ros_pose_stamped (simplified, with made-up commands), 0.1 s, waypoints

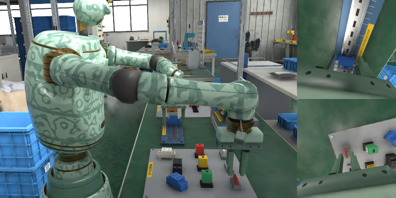R 632 -419 48, -1 0 -100, -100 1 1, 21. L 473 29 25, 0 1 -100, -100 1 0, 70. Base. Camera 445 -1066 427, -7 96 -26, 100 7 -3
right_pose: {position: {x: 0.6321, y: -0.4188, z: 0.0480}, orientation: {x: 0.704, y: -0.710, z: -0.005, w: 0.002}}
right_gripper: {position: 0.0213}
left_pose: {position: {x: 0.4732, y: 0.0287, z: 0.0249}, orientation: {x: -0.703, y: 0.711, z: 0.003, w: 0.002}}
left_gripper: {position: 0.0698}
base: {forward: 0.0000, left: 0.0000, turn_left: 0.000}

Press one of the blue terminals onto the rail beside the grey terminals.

right_pose: {position: {x: 0.6335, y: -0.4179, z: 0.0320}, orientation: {x: 0.701, y: -0.713, z: -0.004, w: 0.002}}
left_pose: {position: {x: 0.4736, y: 0.0282, z: 0.0278}, orientation: {x: -0.705, y: 0.709, z: 0.006, w: -0.001}}
left_gripper: {position: 0.0715}
base: {forward: 0.0001, left: -0.0002, turn_left: 0.000}
